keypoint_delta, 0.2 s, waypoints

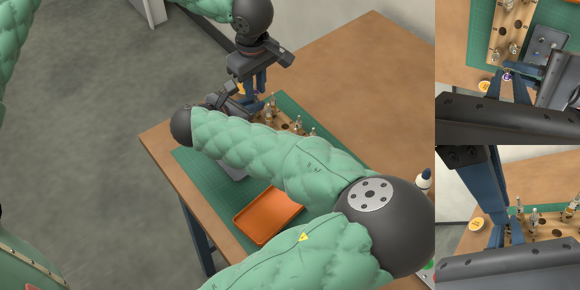R 2 788 758, 65 42 63, 70 0 -72, 13. L 3 747 760, -1 100 0, -80 0 -60, 22. Camera 869, -9 77 63, 99 11 0

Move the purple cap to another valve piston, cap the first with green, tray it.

R500500500509500491491500510 L501500500505499504494499496
